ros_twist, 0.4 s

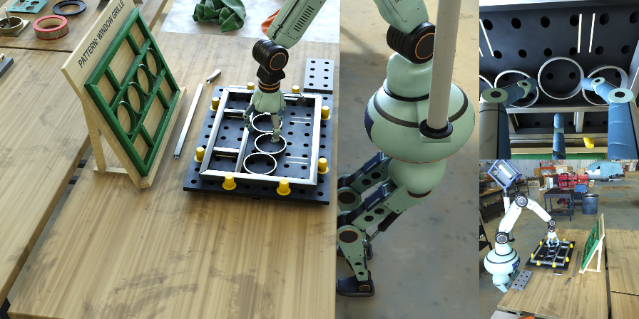R 371 240 102, 0 -1 -100, 54 84 -1, 79, tips 0 -47 147, 41 24 147, -41 23 147. Base. Camera 270 1486 1098, 11 -74 -67, -99 -14 -1

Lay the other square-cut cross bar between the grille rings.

twist: {linear: {x: 0.185, y: -0.098, z: 0.016}, angular: {x: 0.01, y: 0.00, z: -0.67}}
gripper: {position: 0.046}
thumb: {thumb_x: 0.000, thumb_y: 0.038, thumb_z: 0.000}
index: {index_x: -0.035, index_y: -0.018, index_z: 0.000}
middle: {middle_x: 0.033, middle_y: -0.019, middle_z: 0.000}
cmd_vel: {linear: {x: 0.000, y: 0.000}, angular: {z: 0.000}}
